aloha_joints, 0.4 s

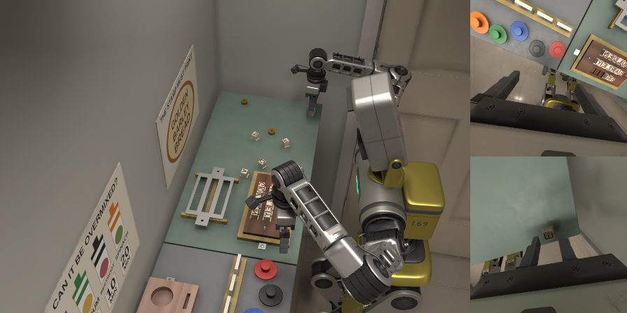R joints 84 113 -72 113 97 -101 13, 233 -520 50, 0 0 -100, -21 -98 0, 35. L joints 155 50 -117 106 -45 104 -124, 325 229 242, 0 0 -100, 7 -100 0, 110. Torso joints 368. Base. Camera 345 1084 1382, 8 -70 -71, -99 -10 -2
[2.706, 0.869, -2.043, 1.857, -0.793, 1.818, -2.163, 1.00, 1.471, 1.976, -1.253, 1.969, 1.697, -1.766, 0.221, 0.32, 0.368, 0.000, 0.000, 0.000]

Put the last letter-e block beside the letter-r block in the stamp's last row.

[2.706, 0.869, -2.043, 1.857, -0.793, 1.818, -2.163, 1.00, 1.447, 1.990, -1.320, 1.984, 1.674, -1.681, 0.224, 0.32, 0.368, 0.000, 0.000, -0.001]
